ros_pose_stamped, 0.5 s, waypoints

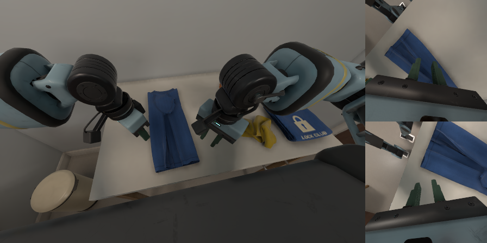R 349 -129 942, 1 13 -99, 78 63 9, 28. L 413 75 937, 0 -14 -99, 77 63 -9, 28. Base. Head -11 54. Camera 192 -14 1282, 57 -12 -81, -20 -98 0
right_pose: {position: {x: 0.3490, y: -0.1295, z: 0.9420}, orientation: {x: -0.428, y: -0.901, z: -0.061, w: 0.026}}
right_gripper: {position: 0.0280}
left_pose: {position: {x: 0.4130, y: 0.0749, z: 0.9367}, orientation: {x: 0.425, y: 0.902, z: -0.066, w: 0.029}}
left_gripper: {position: 0.0279}
base: {forward: 0.0000, left: 0.0000, turn_left: 0.000}
head: {pan: -0.200, tilt: 0.948}

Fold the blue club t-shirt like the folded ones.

right_pose: {position: {x: 0.3400, y: -0.0981, z: 0.8870}, orientation: {x: -0.655, y: -0.748, z: -0.083, w: 0.072}}
left_pose: {position: {x: 0.3442, y: 0.0551, z: 0.8860}, orientation: {x: 0.654, y: 0.748, z: -0.090, w: 0.073}}
base: {forward: 0.0002, left: 0.0000, turn_left: 0.000}
